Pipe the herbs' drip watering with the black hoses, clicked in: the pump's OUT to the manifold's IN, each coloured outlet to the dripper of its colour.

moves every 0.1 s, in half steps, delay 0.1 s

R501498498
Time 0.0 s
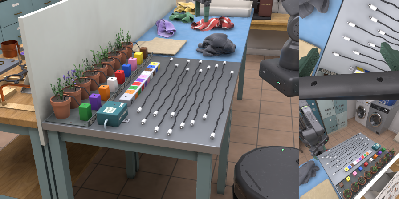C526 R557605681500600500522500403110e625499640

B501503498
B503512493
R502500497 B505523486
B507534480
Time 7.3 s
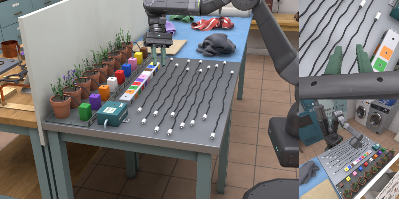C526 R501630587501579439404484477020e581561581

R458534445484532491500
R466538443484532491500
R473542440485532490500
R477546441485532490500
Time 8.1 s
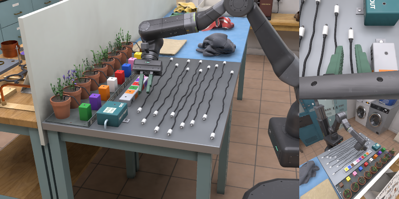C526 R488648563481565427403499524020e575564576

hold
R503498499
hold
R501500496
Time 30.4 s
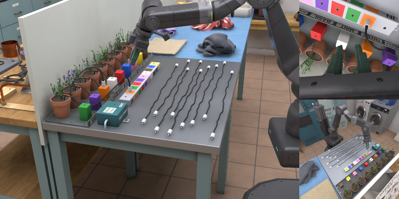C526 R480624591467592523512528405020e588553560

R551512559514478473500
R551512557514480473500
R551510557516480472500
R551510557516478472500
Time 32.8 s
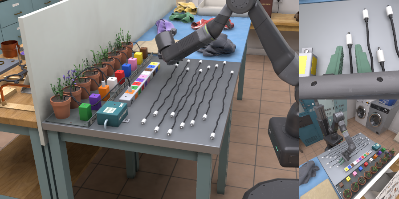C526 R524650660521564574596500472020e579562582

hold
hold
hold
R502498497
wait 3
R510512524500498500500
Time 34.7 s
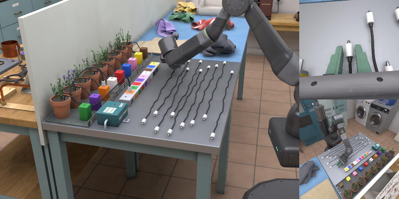C526 R527658669520564574597500474020e578566589

hold
hold
hold
hold
R501464496494506508500
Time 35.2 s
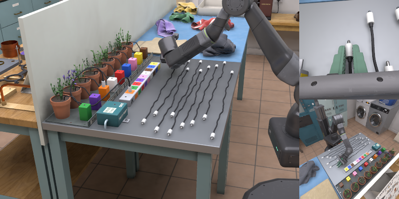C526 R526658669520564574597500474012e578566589

R498436492491514516500
R495444487490518522500
R491474482486520524500
R490484479485522526500
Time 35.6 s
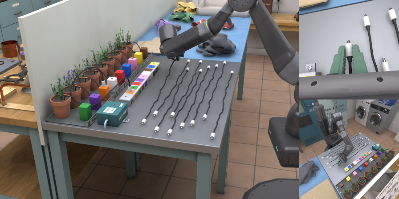C526 R525648667518573566592512462012e583561586

R490486479486522527500
R490488479486522527500
R490488479485522526500
R490486479485522526500
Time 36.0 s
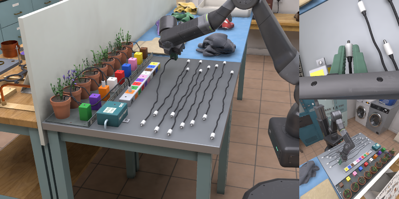C526 R523646662513583555580524445012e585559585

R489486480485522526500
R489488480486522527500
R488486479485522529500
R489486478484522528500
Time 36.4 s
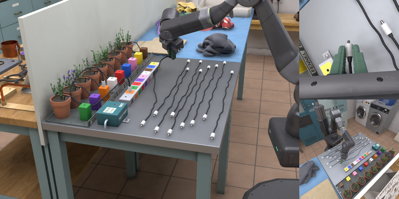C526 R520643658503590543564532430012e589556585

R490486479485522526500
R489486480486522527500
R488484479486520527500
R488484479485520526500
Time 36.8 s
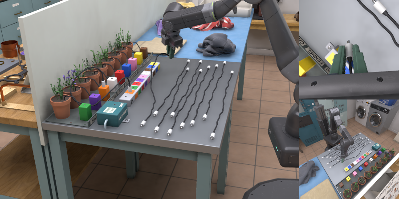C526 R517641654491594534545534417012e593554584

R486484481485522526500
R486486481486522527500
R485488483486522527500
R485490487485522526500
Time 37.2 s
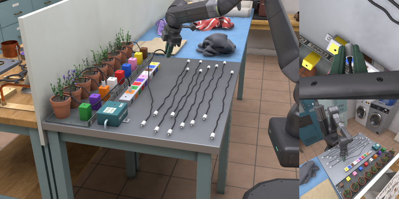C526 R514638650477594526523531408012e597551583

R481496492485522526500
R479500495486522527500
R477502499486520527500
R474506502486520527500
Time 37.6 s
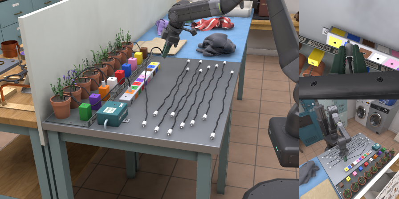C526 R509638649462590520502523403012e598551583

R472510505486522527500
R472510505485522529500
R472508505484522528500
R472508505485522526500
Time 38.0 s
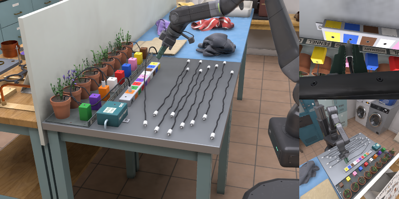C526 R502640651448583518482510402012e597552586

R474510506489520524500
R477516506492514519500
R479520505496506509500
R488514504498502503500
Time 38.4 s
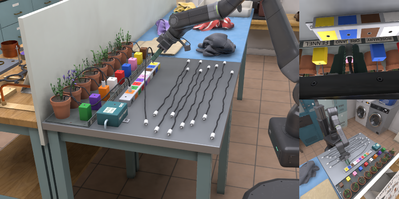C526 R497644652439577519471500404012e594554588

hold
R504498498
hold
R501498498
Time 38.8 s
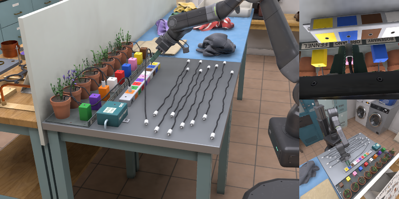C526 R496645652439577518471500404012e594554588

hold
R501500498
R501506496
R501512496
R501514498501500498500
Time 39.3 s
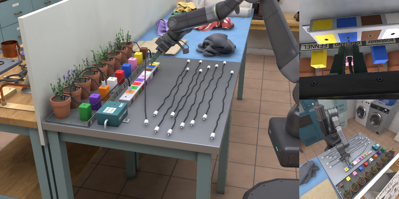C526 R496647652439577518471500404012e593555588

R503518499
R502524497499500497500
R504534498497500493500
R502546497497500491500
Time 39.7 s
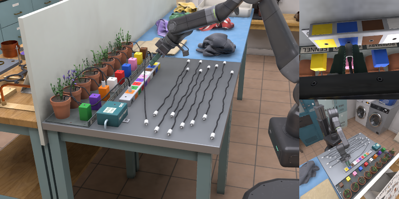C526 R496649652439577519471501404012e592556589

R502550497
R504544498
R502536497496500492500
R502520497496500495500
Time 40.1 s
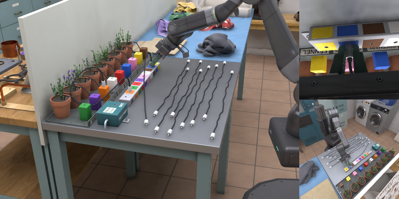C526 R496650652439577520471501404012e591556589

R502506497498500496500
R501496498498500499500
R499492497499500502500
R499490497
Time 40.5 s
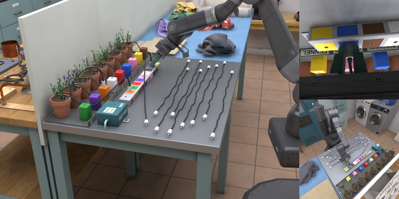C526 R496650652439577519470500404012e592556589

hold
hold
R501490498501500503511
hold
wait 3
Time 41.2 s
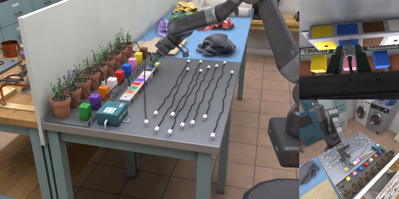C526 R496649652438576519470500404023e592555589

R502502497
R516484491498500499500
R540450481497502498500
R553426473492508494500
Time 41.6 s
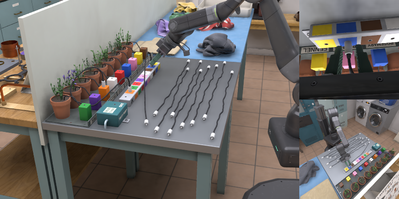C526 R499644650439577519470499405023e597552587

R548424465482514488500
R537434457476518481497
R529440454475518480500
R522450447474518482500
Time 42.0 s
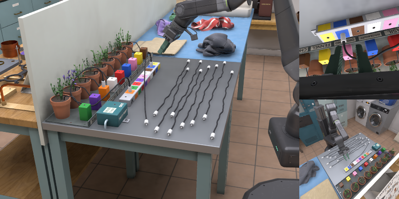C526 R508629642450586513458489410023e605546580

R515464440472520481500
R503480432472520481500
R492494424474520482500
R484504417474520482500
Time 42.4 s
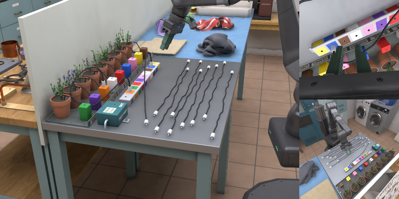C526 R509624628464593501443479421020e605546577

R482510413474518482500
R480512413474518482500
R480510413474520482500
R480508413474520482500
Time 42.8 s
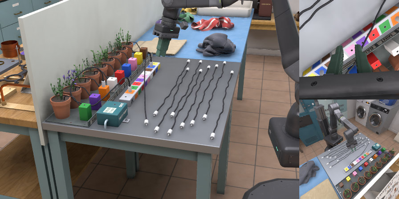C526 R504627609476596487428474435020e598549574

R480508413474518482500
R480508413471518482500
R480508413471520482500
R480508413474520482500
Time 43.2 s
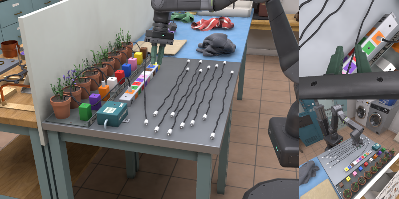C526 R500629590487594470416473453020e591552572

R478508412474518482500
R480508413472520484500
R480510416472520484500
R482514417474520482500
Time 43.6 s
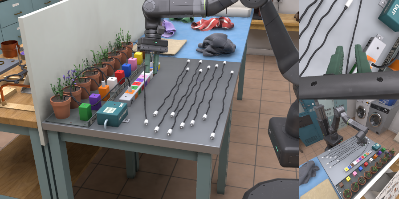C526 R495631571494588453407478471020e585556569

R485522419474520482500
R488528422474518482500
R493534425472518484500
R497542427472520484500
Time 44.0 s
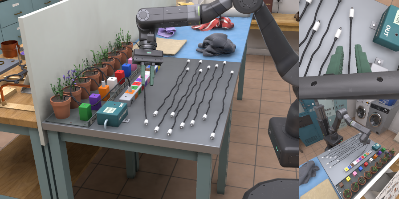C526 R492638554498578437401487488020e579560567

R498544428474520482500
R498546433477518484500
R497544440482514488500
R501530457487508494500
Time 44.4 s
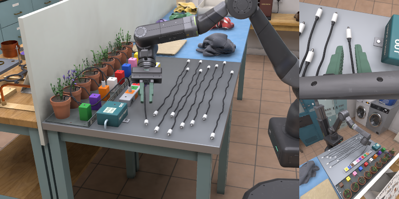C526 R491648539497566425400499503020e574564565

R502514479494504498500
hold
hold
hold
hold
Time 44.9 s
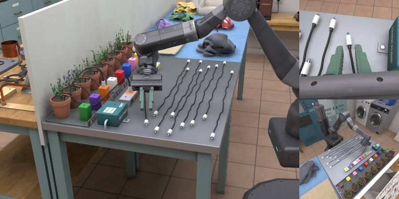C526 R491650537496564424400500504020e573564565

hold
R502498501
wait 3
R500516476500494500500
R500532451500488500500
R500536451
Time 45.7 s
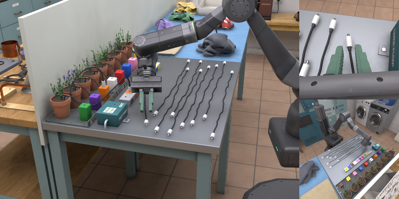C526 R491654530501564424400500499020e570567562

R501528467500498500500
R503518485
R502510494
hold
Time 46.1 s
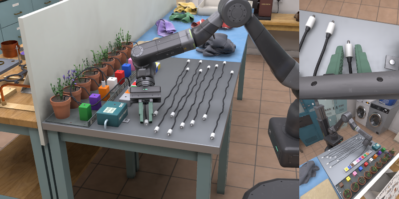C526 R491658527501564423400500499020e569569560

R502502501
R502502501500500500480
hold
hold
hold
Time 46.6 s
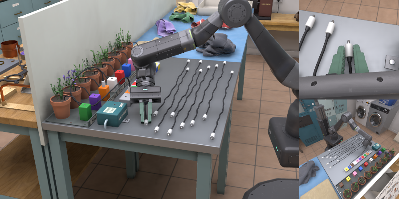C526 R491658527501564423400500499012e569569560

hold
hold
R502464508508494506500
R502428521515490510500
R502422543521486515500
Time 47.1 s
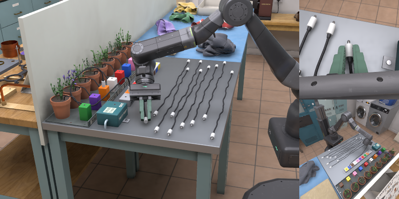C526 R491650529501568427400496495012e572565560

R502444564525482517500
R500454575525482520500
R500454575525482520500
R500452575526480518500
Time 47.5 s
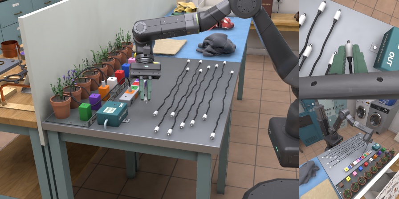C526 R490639544499581441403484480012e578560562

R501456576526480518500
R500460578525482520500
R501462580525482520500
R498466584526482518500
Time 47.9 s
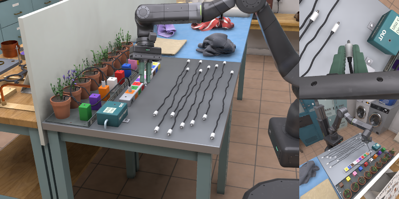C526 R490630562494590457410476463012e582557564

R498468584528482519500
R497474585528482519500
R499478589525482520500
R497482593525482520500
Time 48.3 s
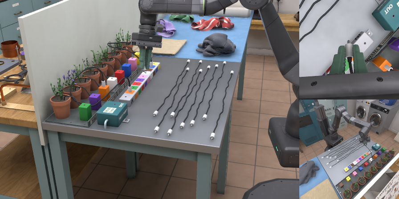C526 R489625581485595474420473446012e586555567

R498484595526482518500
R498488595526482518500
R498490595527482521500
R497488597527482521500
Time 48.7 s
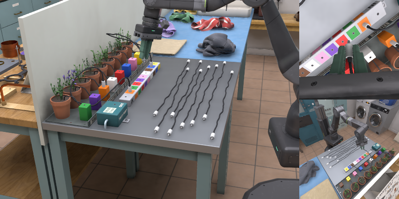C526 R488622604472596492435475429012e588554572

R497488597526482518500
R497490597526482518500
R494492593525482520500
R488500584527482521500
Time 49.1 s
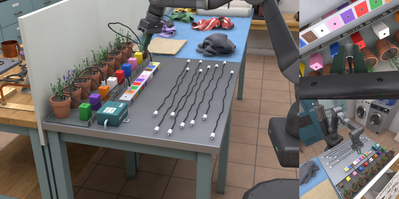C526 R487620623461592503447481417012e591553577

R477512572527482521500
R462528556525482520500
R452540542525482520500
R442552531526482518500
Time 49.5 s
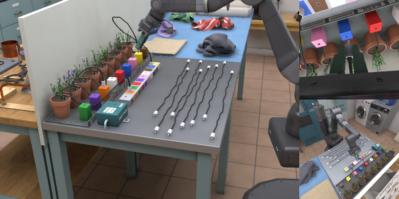C526 R479626636447584514462491408012e587556581

R439556521526484518500
R450552512517488514500
R467538506509494508500
R483520503
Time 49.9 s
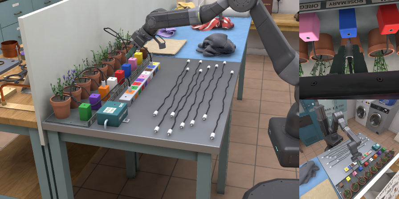C526 R468637640438576519471500404012e580562583

hold
hold
hold
hold
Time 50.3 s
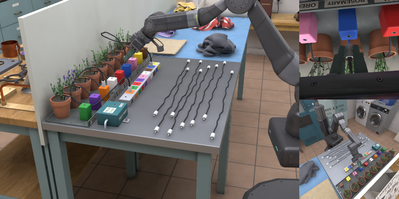C526 R467638641437575520471500404012e579563584

hold
hold
R502498497
hold
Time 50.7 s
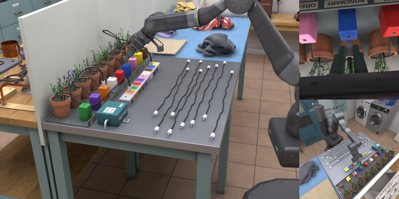C526 R467638640437576519471500404012e579563584

hold
hold
hold
hold
R501502498
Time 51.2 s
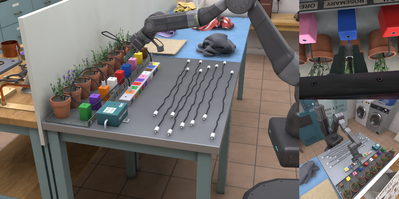C526 R467638640437576519471500404012e579563583

R503508499
R504512498
R504514498
R501522498499500497500
